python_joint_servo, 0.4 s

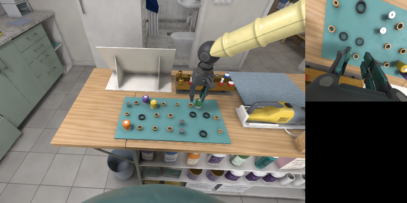R joints 141 35 25 118 -60 -51 54, 652 -244 115, 0 -1 -100, 9 100 -1, 38. Torso joints 652. Base. Camera 131 -4 622, 70 -3 -72, -4 -100 0
arm.servo_j([2.460, 0.605, 0.438, 2.053, -1.054, -0.884, 0.935])
arm.gripper.move(0.038)
torso.move(0.652)
base.move(0.000, 0.000, 0.000)

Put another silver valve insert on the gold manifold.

arm.servo_j([2.474, 0.531, 0.449, 2.196, -1.094, -0.786, 1.107])
torso.move(0.653)
